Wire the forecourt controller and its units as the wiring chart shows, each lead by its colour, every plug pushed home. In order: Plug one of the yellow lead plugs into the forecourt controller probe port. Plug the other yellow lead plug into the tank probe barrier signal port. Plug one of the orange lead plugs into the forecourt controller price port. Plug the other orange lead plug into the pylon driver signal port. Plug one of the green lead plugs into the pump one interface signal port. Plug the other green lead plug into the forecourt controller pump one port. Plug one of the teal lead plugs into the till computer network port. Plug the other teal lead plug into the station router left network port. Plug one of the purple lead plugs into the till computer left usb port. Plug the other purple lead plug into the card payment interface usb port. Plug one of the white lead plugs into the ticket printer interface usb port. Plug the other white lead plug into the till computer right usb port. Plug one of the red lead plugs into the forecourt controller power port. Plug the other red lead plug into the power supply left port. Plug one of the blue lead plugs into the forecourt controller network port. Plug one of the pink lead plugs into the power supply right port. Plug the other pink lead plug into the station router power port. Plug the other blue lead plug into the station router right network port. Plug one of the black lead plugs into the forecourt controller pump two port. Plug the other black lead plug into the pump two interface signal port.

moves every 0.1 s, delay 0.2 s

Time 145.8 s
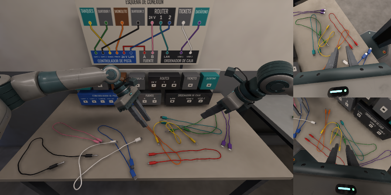C536 R571597349471587540581500558030e658546266 L505611347552582475457499410029e397556332 E500536

R582492498503501502500 L578517502501521499500e597514520
R581491496503501501500 L578520502501520499500
R581492492503501501500 L577524502501518500500
R579492489503501501500 L574527502501517500500e604518495
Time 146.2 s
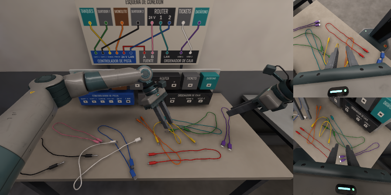C536 R595595349469585543582501558030e662552250 L528616348544582463437499422029e421560338 E500536

R571492486 L563531502501514500500e592517488
R560494485502500501500 L549533501501511500500
R544495486 L530532501501507500500
R530496488 L515527501501504500500
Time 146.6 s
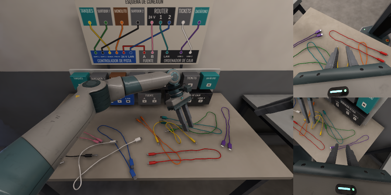C536 R624592345467582546582500557030e664558233 L556625348535582454421499439029e461567337 E500536

R516497492 L505518502
L500509501
hold
L498500500501500499500
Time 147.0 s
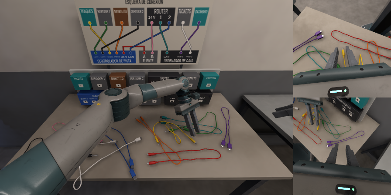C536 R635590342466582547582500558030e664559229 L562634349532582452417499444029e470571334 E500536

hold
hold
hold
hold
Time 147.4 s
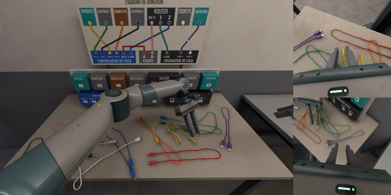C536 R635590342467582547582500558030e664559229 L562634349533582453418500443029e469572334 E500536

hold
R497499498 L498500499
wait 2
R498500499
hold
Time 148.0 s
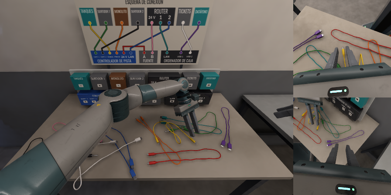C536 R634590342467582547582500558030e664559229 L561634349533582453418500443029e469572334 E500536

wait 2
R499499499 L499512498500500500495
L499524497
L499532497
L499531498
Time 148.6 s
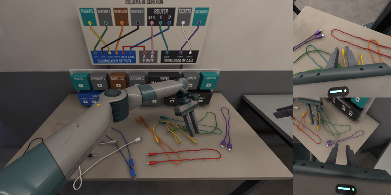C536 R634591342467582547582500557030e664559229 L561636349533582453418500443024e469574334 E500536

L499524499
L499518499e505506497
Le504501499
hold
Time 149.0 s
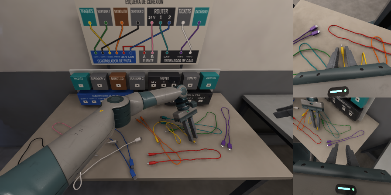C536 R634590342467582547582500557030e664559229 L561646348533582452417500444024e470579332 E500536

hold
hold
L499502499501500501476
hold
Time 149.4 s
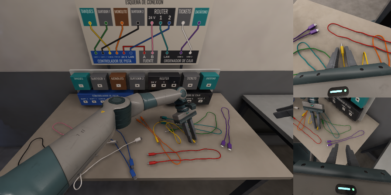C536 R634591342467582547582500557030e664559229 L561647349533582452417500444024e471579332 E500536

hold
hold
L499502499500500500500
hold
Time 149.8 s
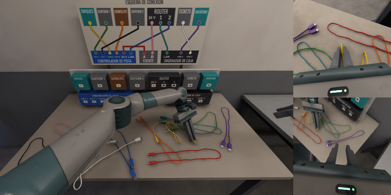C536 R634591342467582547582500557030e664559229 L561647349532582453418500443010e471578332 E500536

hold
L496490502
L493477505500498500500
L484459513500492500500
L474448520500485500500
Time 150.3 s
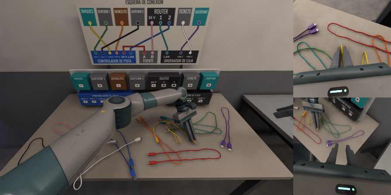C536 R634591342467582547582500557030e664559229 L561646349532582453418500443010e469577333 E500536

L461446527500478500500e432468517
L451450530500473499500e420468515
L443458531499470499500e414472509
Re500502501 L439466529499468499500e412476501
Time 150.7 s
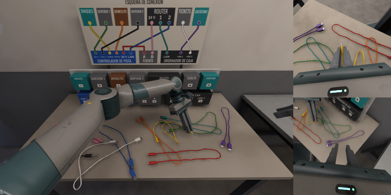C536 R634590342467582547582500558030e664559229 L554632355538583459426500432010e457570337 E500536

L436473528499466500500e412477495
L434480527500464500500e416478490
L433484526500463500500e419477484
L433487524500462500500e424475479
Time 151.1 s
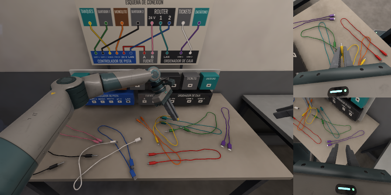C536 R634591342467582547582500558030e664560229 L535620366551582475456500410010e427561339 E500536

L433491523499461500500e431475476
L433494522499460500500e436475473
L432496521499460500500e445475473
L431499520500460500500e450476472
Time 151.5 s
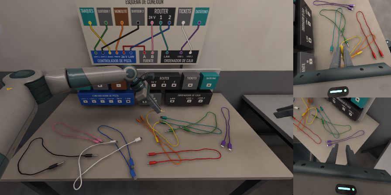C536 R634590342467582547582500558030e664560229 L510614376557582503505500400010e396550331 E500536

L430501519500460501500e457479473
L430503518500460501500e462483474
L429505517500459500500e467490476
L428508517500459500500e470496478
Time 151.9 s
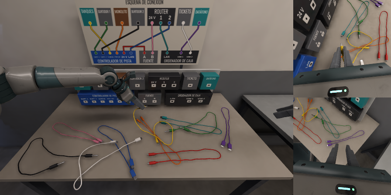C536 R634591342467582547582500558030e664560229 L487615383549582528549500413010e380543322 E500536

L427511517500460500500e473502480
L426513517500461500500e476506482
L425516517500463500500e479510484
L423520516500464501500e480514485
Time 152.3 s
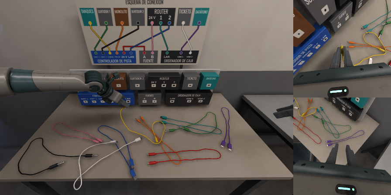C536 R634591342467582547582500558030e664560229 L466617388534583545580500440010e372543316 E500536

L422525517500467501500e483516487
L425529519500470501500e487517490
L435529524500477500500e493516495
L450527527500485500500
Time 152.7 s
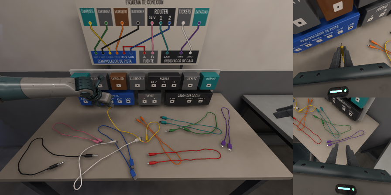C536 R634591342467582547582500558030e664560229 L438625395510583555598500482010e364548310 E500536

L468520527
L483512524
L493506516
hold
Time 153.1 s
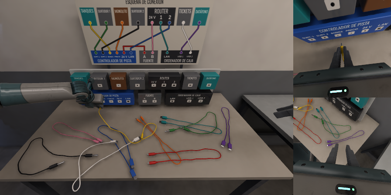C536 R634590342467582547582500557030e664560229 L422633405501583556600500499010e364552311 E500536

hold
hold
L500500499501499500500
hold
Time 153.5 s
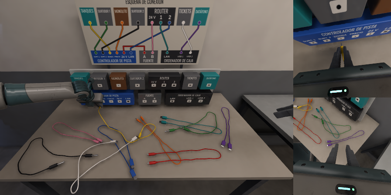C536 R634590342467582547582500557030e664560229 L421634408501583556600500499010e365553311 E500536

hold
L500499499500500500500
L500499500
L500499503
L500499505
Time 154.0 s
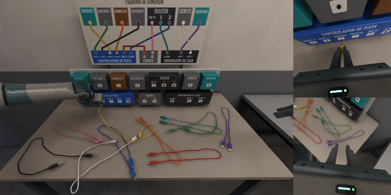C536 R634590342467582547582500557030e664560229 L421634408500583557600500500010e365553311 E500536

L500500506
L500500506
L500499506
L500499506
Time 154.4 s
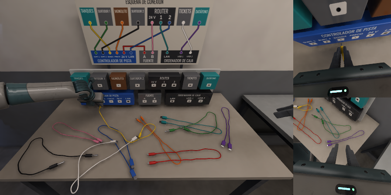C536 R634590342467582547582500557030e664560229 L421634410500583556600500500010e366553313 E500536

L500499507
L500500507
L500500507
L500500506
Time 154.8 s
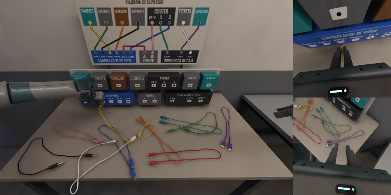C536 R634590342467582547582500557030e664560229 L422633412500583556600500500010e367553314 E500536

L499499505
L500500498
hold
hold
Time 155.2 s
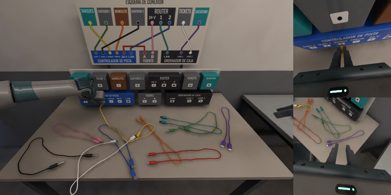C536 R634590342467582547582500557030e664560229 L422633414500583556600500500010e368553315 E500536

hold
hold
hold
hold
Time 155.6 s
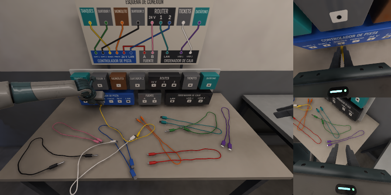C536 R634590342467582547582500557030e664560229 L422634413500583556600500500010e368553314 E500536

L499499499499500500500
L499499500498500500500
L499499501
L500499503
L500500505
L500500507
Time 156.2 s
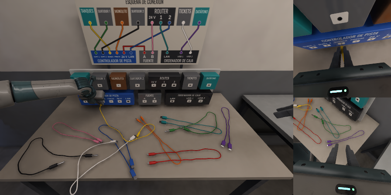C536 R634590342467582547582500557030e664560229 L421633413500584555600500500010e368553315 E500536

L500500508
L499500509
L499500509
L499500510
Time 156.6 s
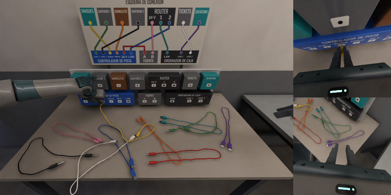C536 R634590342467582547582500557030e664560230 L422633415500584554600500500010e370553316 E500536

L499500512
L499500511
hold
hold
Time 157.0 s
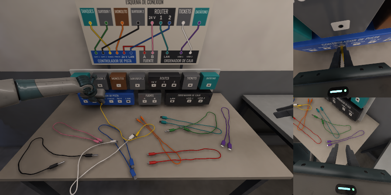C536 R634590342467582547582500557030e664560230 L422633417500585553600500500010e371553317 E500536

hold
hold
hold
R489505502 L499499504502500500500
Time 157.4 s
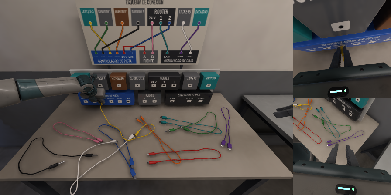C536 R634590342467582547582500557030e664560230 L422633417500585553600500500010e371553318 E500536

R476510504500498500500 L499499500500500500519
R460517506500489500500 L500499499
R450521507500479500500 L500500496
R445524507500470500500 L499491491
R444525507500464500500 L498478484501501500500e489486490
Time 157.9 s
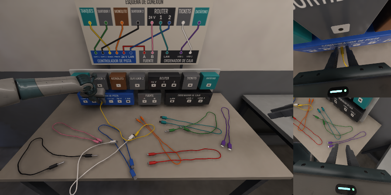C536 R626594343464582545578500563030e664558233 L422633417500585552600500500029e371553317 E500536

R445524507500461500500 L496462474501503500500e480479481
R447522506500459501500 L493451464501506500500e472473471
R450521506500459501500 L484446455500508500500
R452521505501458501500e483490564 L477447449500511499500
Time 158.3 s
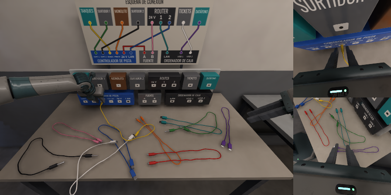C536 R608602346450582526546500589030e663555249 L421625411501585553600500498029e365548311 E500536

R453521505501458500500 L467453445500513499500
R453520506501458500500 L460460443501515499500
R453520506500458500500 L454467442501515500500
R454521506500458500500 L451473442501516500500
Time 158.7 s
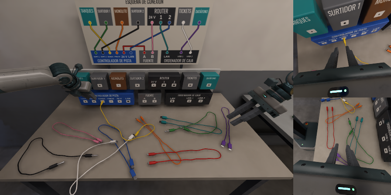C536 R594608348442582503505500600030e659552265 L415610397506584554599500488029e354542298 E500536

R453522506500459500500e456502572 L448477443500516499500
R453523506501460500500e451503570 L446479443500517499500
R451524506501461500500 L444482443500516499500
R450525506501462500500 L443484444501516499500
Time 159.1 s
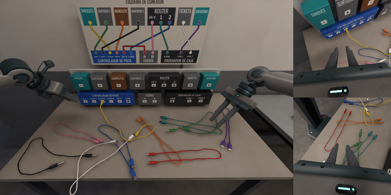C536 R576616351449582472452500588030e643552296 L396598376517583553595500468029e336547267 E500536

R454525506500467500500 L442486444501515499500
R460525505500474500500 L442487445501514499500
R471523504500482500500e464511530 L448489449500511499500
R481519502501488500500e475507519 L455490456500509500500
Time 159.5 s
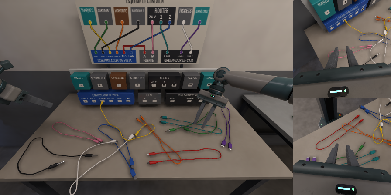C536 R560624354465582454420500560030e625556315 L377593358527582550588500452029e331555243 E500536

R491513501 L467492466500506500500
R497507500501497500500 L476495476500504500500
L487497486
hold
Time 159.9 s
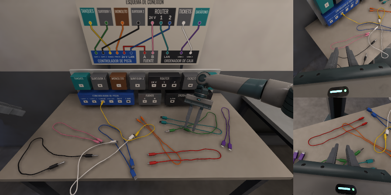C536 R554631355472582449413500549030e619559320 L363590345533582547583500444029e330560231 E500536

L498499497
hold
hold
hold
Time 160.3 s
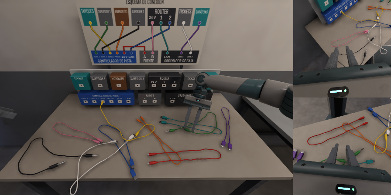C536 R554631355472582450412500548030e619559320 L360590342533582547582500443029e330561230 E500536

hold
hold
R502500499 L502500499
hold
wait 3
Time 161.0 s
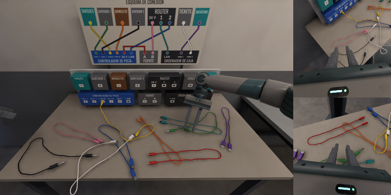C536 R554631355472582450412500548030e619559319 L360590342533582547582500443029e330561230 E500536

B500503500
B500511500
B499524500
B499537500
B499548500
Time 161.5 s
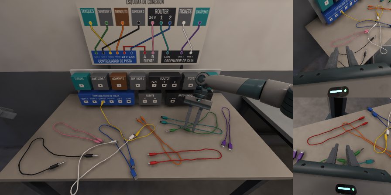C536 R554631355472582450412500548030e616559319 L360590342533582547582500443029e327561230 E500536

B499556500
B499562500
B499565500
B499566500
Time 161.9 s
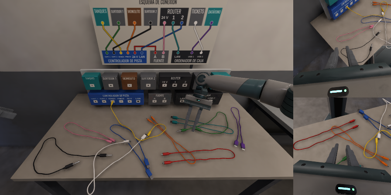C536 R554631355472582450412500548030e619559319 L360590342533582547582500443029e330561230 E500536

B498564501
B498559501
B499552500
B500543500
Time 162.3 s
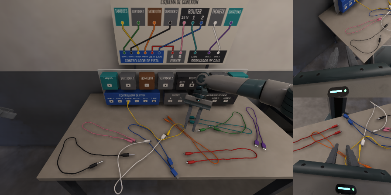C536 R554631355472582450412500548030e617559319 L360590342533582547582500443029e328561230 E500536

B500532500
B499519500
L503498499
hold
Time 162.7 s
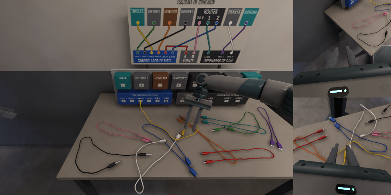C536 R555631355473582450412500548030e620559319 L361590342533582547582499443029e331561230 E500536

hold
hold
hold
R500500499
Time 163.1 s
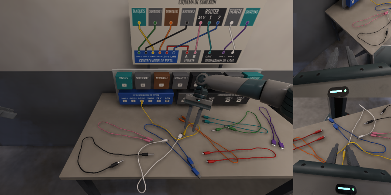C536 R554631355472582450412500548030e619559319 L360590342533582547582500443029e330561230 E500536

hold
hold
hold
R499505503500500500495
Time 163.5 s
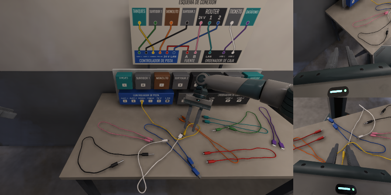C536 R554631355472582450412500548030e619559319 L360590342533582547582500443029e330561230 E500536

R499512507
R498519512
R498522514
R497519512
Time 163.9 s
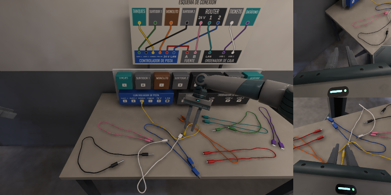C536 R554633356472582450412500548025e617561321 L360590342533582547582500443029e330561230 E500536

R498516509
R499519505
R500523502e493511504
R500523500e495510502
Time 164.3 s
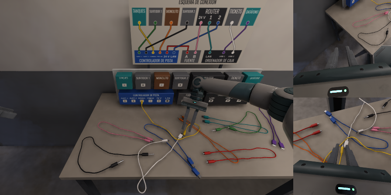C536 R553640360472582449412500548025e613565323 L360590342533582547582500443029e330561230 E500536

R500518499
R500510499
hold
hold
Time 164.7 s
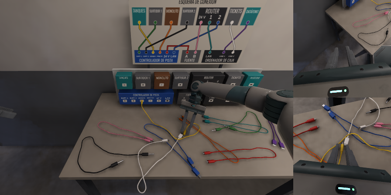C536 R553646361472582449412500548025e612567324 L360590342533582547582500443029e330561230 E500536

hold
R501502500500500500475
hold
hold
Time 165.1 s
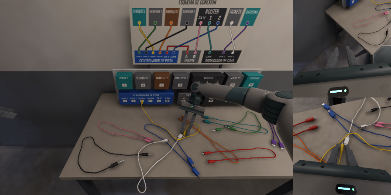C536 R553647361472582449412500548024e611568324 L360590342533582547582500443029e330561230 E500536

hold
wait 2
R501490500
R500476501501503500500
R494456501501510500500e514477494
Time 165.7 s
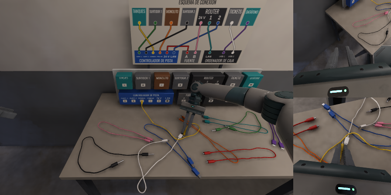C536 R553647361472582449412500548010e611568324 L360590343533582547582500443029e330561230 E500536

R487444500500519500500e522468488
R475440498500529500500
R465443498499535500500
R456450499499539501500
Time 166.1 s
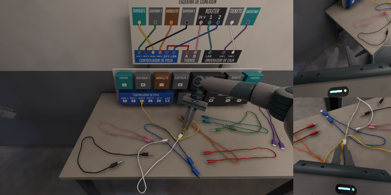C536 R550633362466582454420500559010e618558320 L360589342533582547582500443029e330561230 E500536

R451457501499541501500e519474484
R448463504500542501500e514474487
R447468506500543501500e508469490
R448473509500544501500e501466494
